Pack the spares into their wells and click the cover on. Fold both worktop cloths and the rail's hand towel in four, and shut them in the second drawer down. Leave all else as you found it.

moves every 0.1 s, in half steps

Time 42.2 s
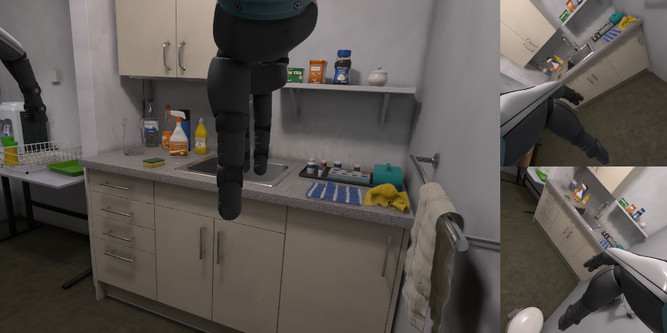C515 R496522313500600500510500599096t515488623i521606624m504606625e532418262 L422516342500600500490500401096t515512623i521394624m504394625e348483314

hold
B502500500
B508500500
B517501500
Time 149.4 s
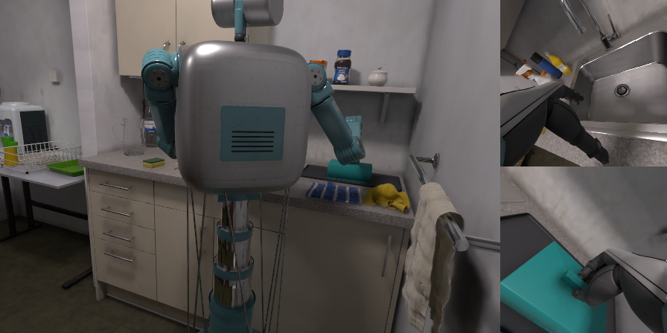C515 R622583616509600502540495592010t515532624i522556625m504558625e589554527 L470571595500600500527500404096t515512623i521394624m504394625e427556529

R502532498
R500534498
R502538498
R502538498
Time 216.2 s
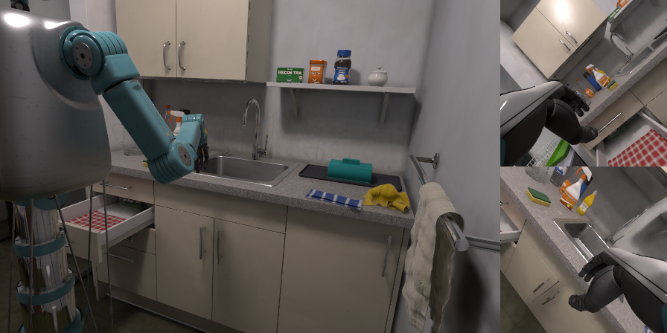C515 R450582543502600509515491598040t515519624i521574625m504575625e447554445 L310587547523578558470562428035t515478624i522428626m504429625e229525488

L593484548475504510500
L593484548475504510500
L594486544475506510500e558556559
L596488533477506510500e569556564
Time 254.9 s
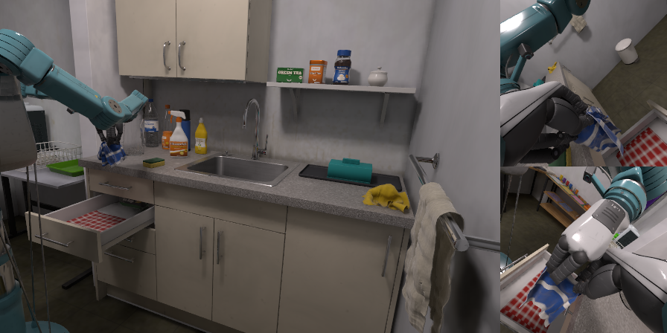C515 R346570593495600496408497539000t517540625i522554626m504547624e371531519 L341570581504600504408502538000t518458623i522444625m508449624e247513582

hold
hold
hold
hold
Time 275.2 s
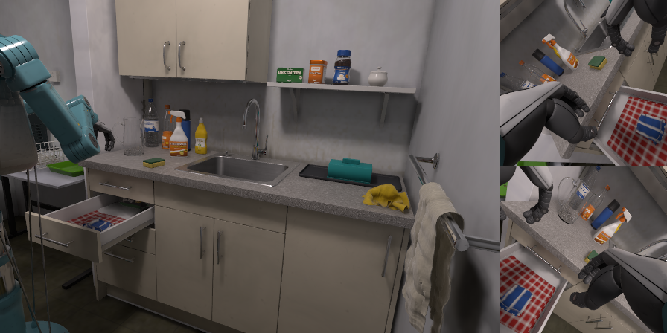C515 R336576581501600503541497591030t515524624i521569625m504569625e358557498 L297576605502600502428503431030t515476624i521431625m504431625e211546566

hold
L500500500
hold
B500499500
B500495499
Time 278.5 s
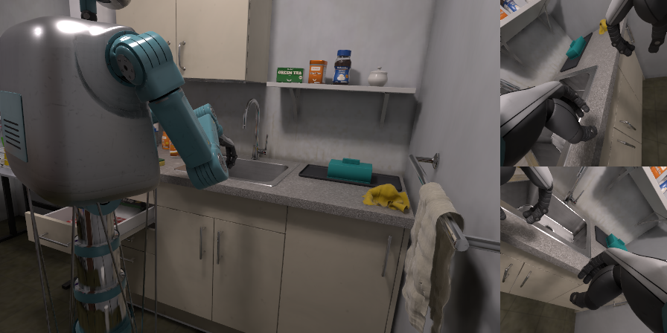C515 R478576532502600502567497574030t515524624i521569625m504569625e471557446 L448576567502600501410503457030t515476624i521431625m504431625e350546554

B552469467
B555467465
B557465464
B558464463
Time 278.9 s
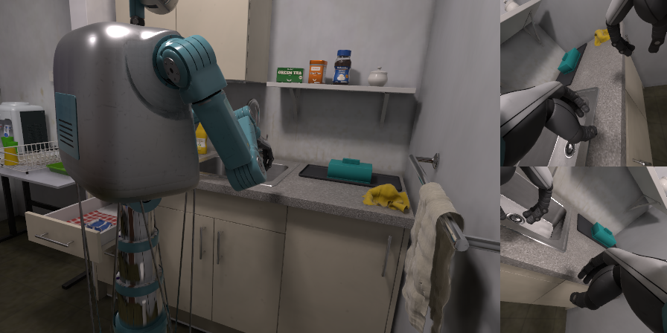C515 R513576531503600502575497567030t515524624i521569625m504569625e496557446 L488576569502600501406503467030t515476624i521431625m504431625e388546567

B559464462
B559464463
B558465463
B557466464
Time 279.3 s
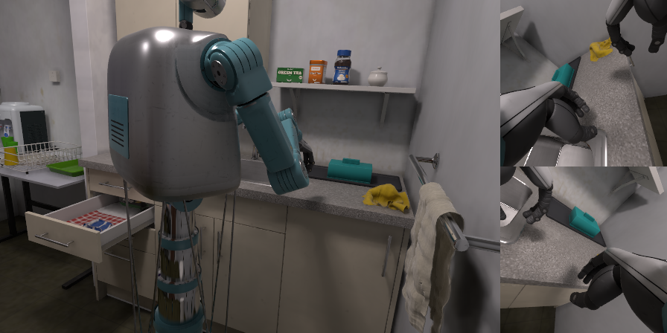C515 R550576525503600502582497557030t515524624i521569625m504569625e523557443 L529576566502600501403503478030t515476624i521431625m504431625e430546575

B555467466
B551469468
B547471469
B544474472
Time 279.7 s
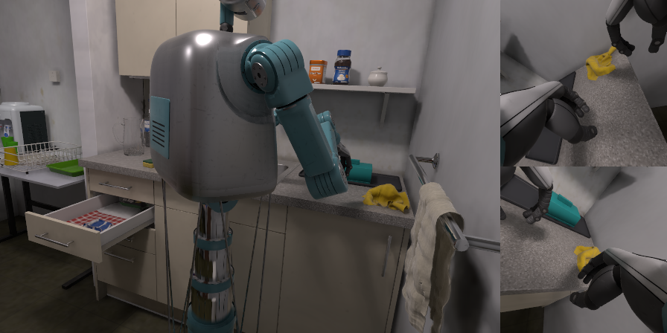C515 R581576517503600501587497549030t515524624i521569625m504569625e547557438 L564576559502600501401502488030t515476624i521431625m504431625e468546579

B539477476
B533480479
B527484483
B521488487
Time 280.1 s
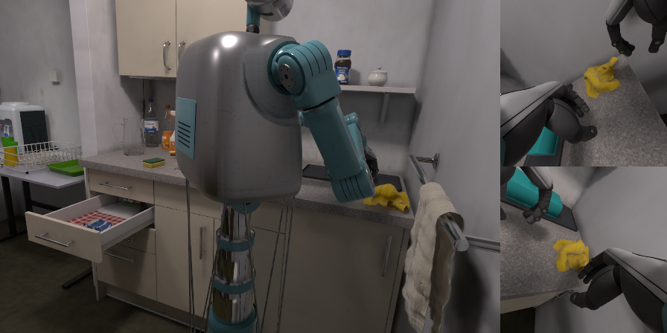C515 R600576510503600501590497544030t515524624i521569625m504569625e562557433 L586576554502600500400502494030t515476624i521431625m504431625e492546579

B515492491
B508496495
hold
hold
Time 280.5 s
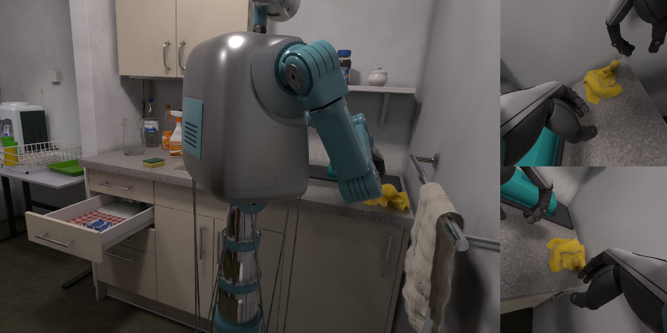C515 R604576509503600501590497543030t515524624i521569625m504569625e566557432 L590576552503600500400503495030t515476624i521431625m504431625e499546579

L510506500500496500500
L531514501500492500500
L547522501500486500500
L555526501500482500500
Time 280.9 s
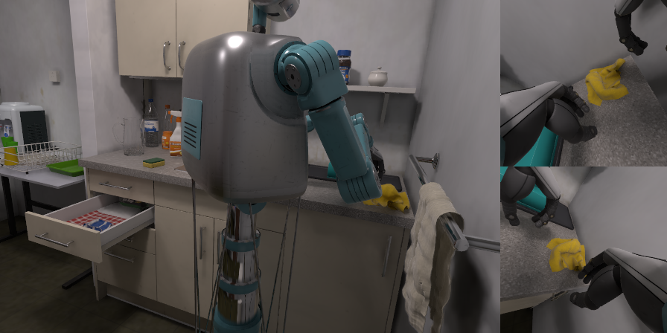C515 R603576509503600501590497543030t515524624i521569625m504569625e566557432 L597580553502600500401502487030t515476624i521431625m504431625e503547576

L559526501500480498500
L561528500502480498500
L563530502502482498500
L561530502500482498500
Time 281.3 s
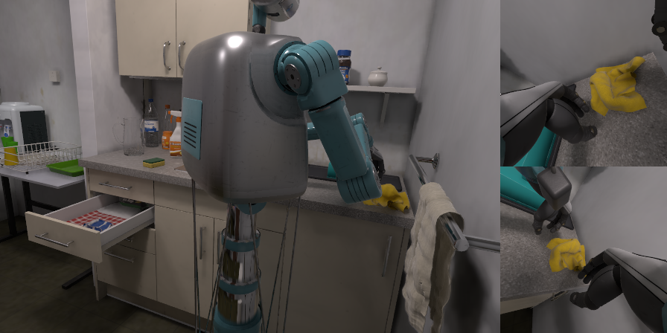C515 R603576509503600501590497543030t515524624i521569625m504569625e566557432 L610586553503600501404503474030t515476624i521431625m504431625e513546567

L555536501500484498500
L549544500500486500500
L538552498502490500500
L526556498
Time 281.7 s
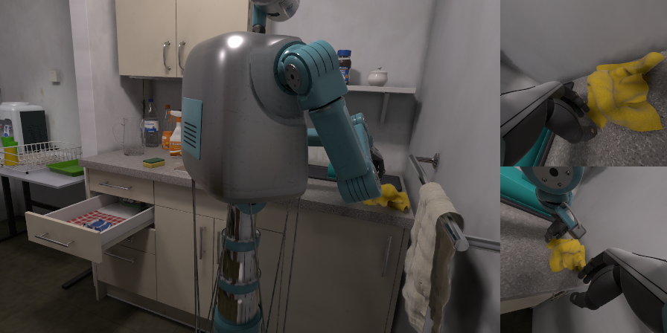C515 R603576509503600501590497543030t515524624i521569625m504569625e566557432 L619594553502600501406502466030t515476624i521431625m504431625e523544558

L516548499500498498500
L510534498
L504518499
hold
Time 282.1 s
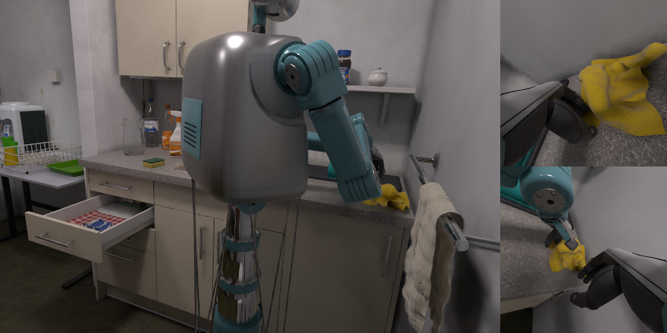C515 R603576509503600501590497543030t515524624i521569625m504569625e566557432 L621602552503600501406503465030t515476624i521431625m504431625e525543554

L500502500
hold
L500500500
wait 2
L500502500
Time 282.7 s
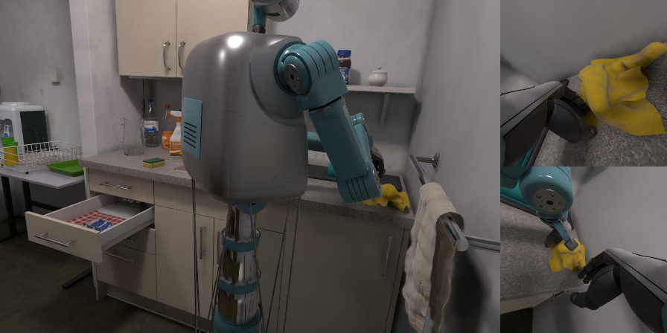C515 R603576509503600501590497543030t515524624i521569625m504569625e566557432 L621602552503600501406503465030t515476624i521431625m504431625e525543554

L500504500
L500504500
L500504500
L500506500
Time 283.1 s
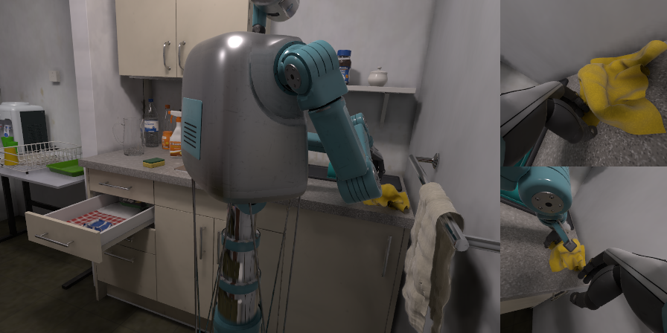C515 R603576509503600501590497543030t515524624i521569625m504569625e566557432 L621603553503600501406503465030t515476624i521431625m504431625e525543554

L500506500
L500506500
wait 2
Lt500498500i500503500m500503500
Lt500496500i500505500m500505500
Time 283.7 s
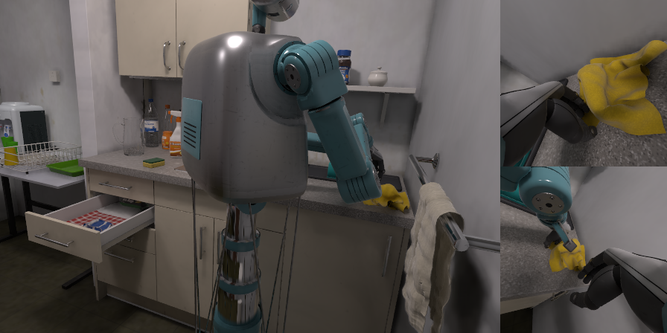C515 R603576509503600501590497543030t515524624i521569625m504569625e566557432 L621603552503600501406503465029t515476624i521432626m504432625e526543553

Li500506500m500505500
Lt500495500i500506500m500505500
Lt500495500i500506500m500505500
Lt500495500i500506500m500505500
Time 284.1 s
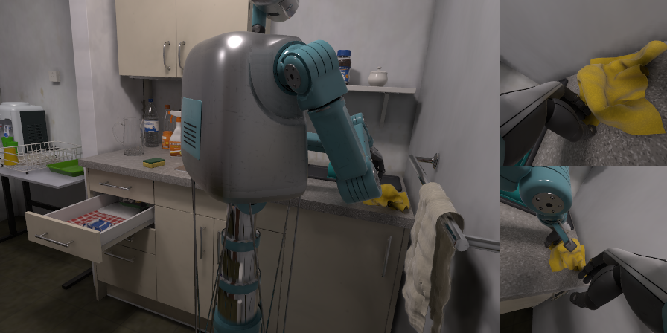C515 R603576509503600501590497543030t515524624i521569625m504569625e566557432 L621603552503600501406503465019t515473625i521440626m504439625e526543553

Lt501494500i500506500m500505500
Lt501494500i500506500m500505500
Lt501493500i500506500m500505500
Lt500492499i500507499m500506499
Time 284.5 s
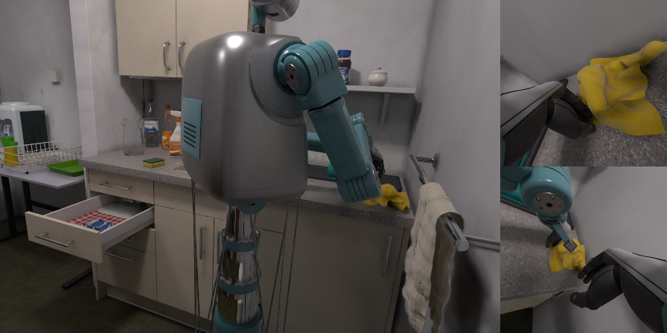C515 R603576509503600501590497543030t515524624i521569625m504569625e566557432 L621603552503600501406503465010t515470625i521446626m504444626e526543553

Lt500492500i500507499m500506500
Lt500492499i500505499m500505500
Lt500492499i500503499m500505500
L500508502t500492499
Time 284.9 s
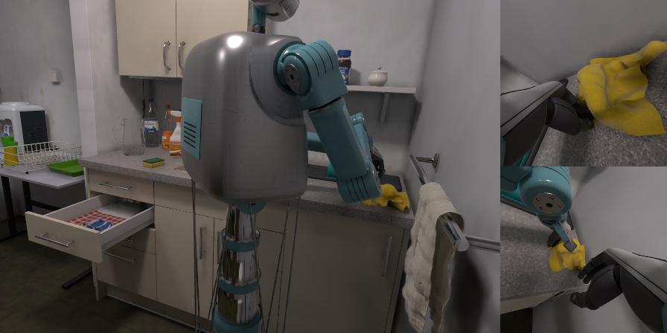C515 R603576509503600501590497543030t515524624i521569625m504569625e566557432 L621603552503600501406503465000t515463625i521453624m504451625e526543553

Lt500492500m500503500
Lt501491499
Lt501490498
Lt503477491i498511495m501506496
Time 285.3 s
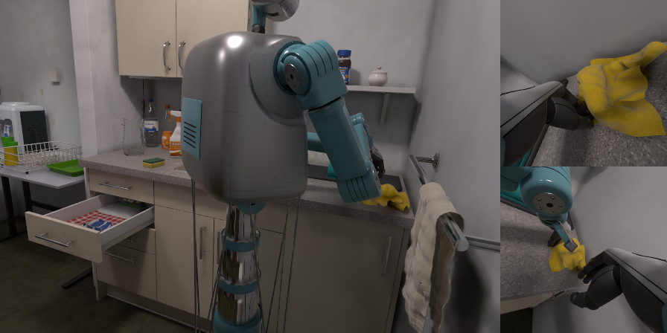C515 R603576509503600501590497543030t515524624i521569625m504569625e566557432 L621603552503600501406503465000t514461626i521453624m504453626e526543553

L498508502t505461479i496522487m501512492
Lt509451467i495530480m502516489
Lt509453468
hold
L498506500t509458471i495529481m502515491
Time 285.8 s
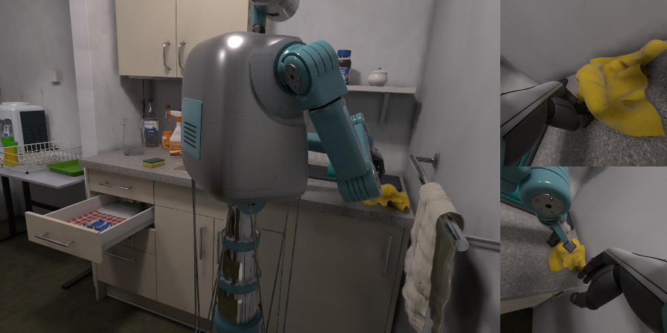C515 R603576509503600501590497543030t515524624i521569625m504569625e566557432 L621603552503600501406503465000t513454623i521454624m504455624e526543553

hold
L498508500
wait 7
L496502511500502500500
L491496520500504502500
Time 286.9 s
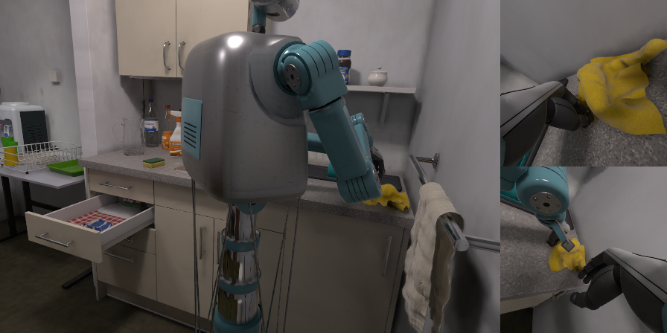C515 R603576509503600501590497543030t515524624i521569625m504569625e566557432 L621603554503600501406503466000t513454623i521455624m504455624e525543554

L491490530500504502500
L491486532500506500500
L489488532500506500500
L487492532500506500500
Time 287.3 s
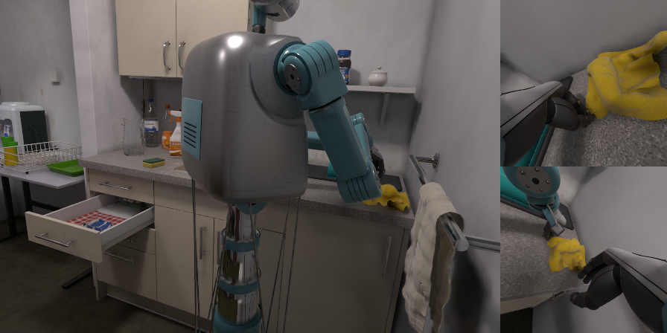C515 R603576509503600501590497543030t515524624i521569625m504569625e566557432 L618601560503600501405503470000t513454623i521455624m504455624e522543559

L487494534500508500500
L487494534500508500500
L487494532500508500500t502503501i500495501m500495501
L487498532500506500500
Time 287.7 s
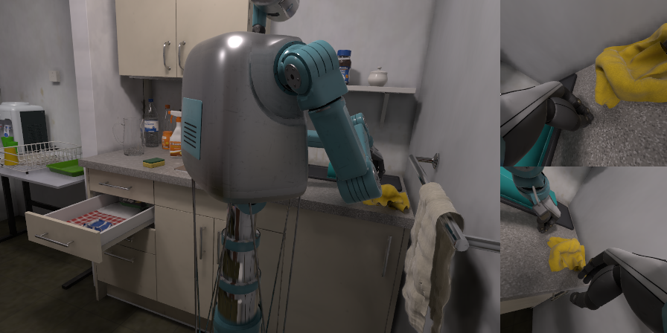C515 R603576509503600501590497543030t515524624i521569625m504569625e566557432 L616600567503600501403503475000t514456624i522450625m504453625e519543565

L488498528500506500500
L490498524500506500500t502483493i499511496m500503498
L494498515t503478490i498515494m500505497
Lt502487494i498509496m500502498
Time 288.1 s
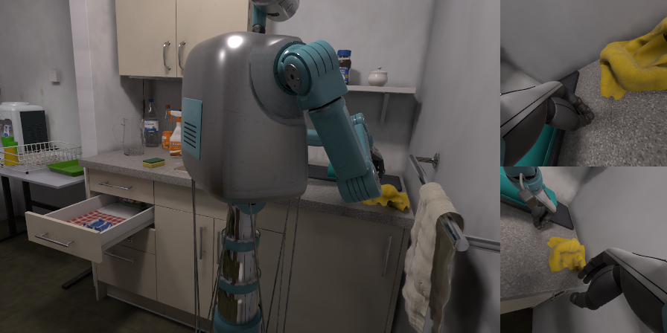C515 R603576509503600501590497543030t515524624i521569625m504569625e566557432 L614600572503600501402503478000t514453623i524452625m503452624e517543568

Lt501497498i498502499m500499500
Lt500502500i498498500m500498501
Li499500500
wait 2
L502500500i500501500
